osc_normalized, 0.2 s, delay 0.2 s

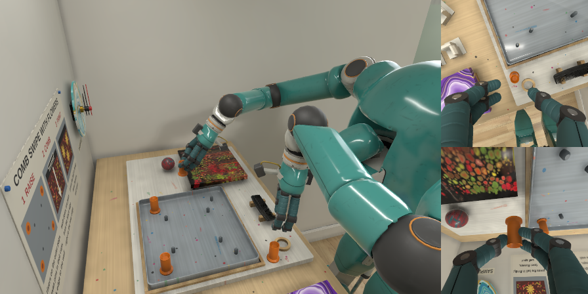R 586 -209 123, 63 8 -77, -13 99 -1, 16, tips 0 -18 146, 12 14 146, -12 15 147. L 365 104 152, 13 -4 -99, -19 -98 1, 41, tips 0 30 146, 12 -29 146, -12 -29 147. Base. Camera 558 630 613, -9 -88 -46, -99 10 1

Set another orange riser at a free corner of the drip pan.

[-0.198, 0.152, -0.035, 0.005, 0.010, 0.048, 0.99, 0.000, 0.000, 0.000, 0.000, 0.000, 0.000, 0.000, 0.000, 0.000, 0.000, 0.000, 0.000, 0.000, 0.000, 0.000, 0.35, 0.000, 0.000, 0.000, 0.000, 0.000, 0.000, 0.000, 0.000, 0.000, 0.000, 0.000, 0.000]
